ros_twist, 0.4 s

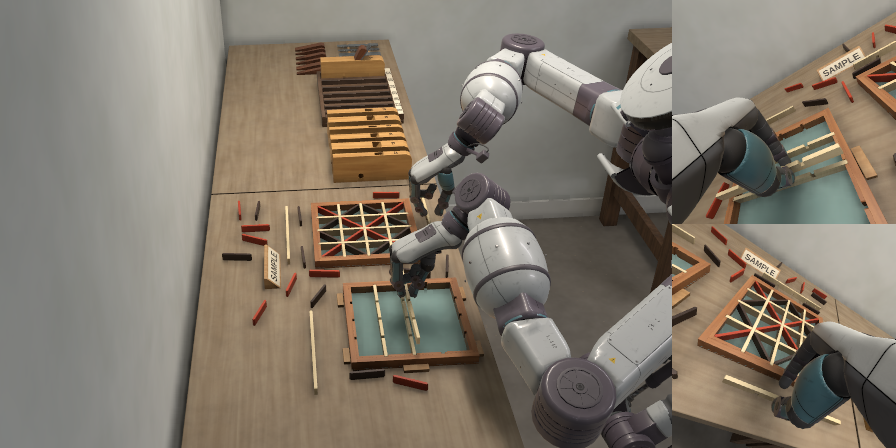R 575 -254 53, -7 0 -100, 99 -14 -6, 5, tips 22 40 153, 24 76 155, 9 54 93. L 679 73 70, 10 2 -99, -98 -18 -10, 0, tips 21 -47 154, 25 -69 155, 9 -55 83. Base. Camera 898 1373 1109, -5 -83 -55, -100 7 -2

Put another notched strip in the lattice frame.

right_twist: {linear: {x: 0.000, y: 0.000, z: 0.000}, angular: {x: 0.00, y: 0.00, z: 0.00}}
right_gripper: {position: 0.005}
right_thumb: {thumb_x: 0.000, thumb_y: 0.000, thumb_z: 0.000}
right_index: {index_x: 0.000, index_y: 0.000, index_z: 0.000}
right_middle: {middle_x: 0.000, middle_y: 0.000, middle_z: 0.000}
left_twist: {linear: {x: -0.097, y: -0.009, z: -0.026}, angular: {x: 0.00, y: 0.00, z: -0.04}}
left_gripper: {position: 0.000}
left_thumb: {thumb_x: 0.000, thumb_y: 0.000, thumb_z: 0.000}
left_index: {index_x: 0.000, index_y: 0.000, index_z: 0.000}
left_middle: {middle_x: 0.000, middle_y: 0.000, middle_z: 0.000}
cmd_vel: {linear: {x: 0.000, y: 0.000}, angular: {z: 0.000}}
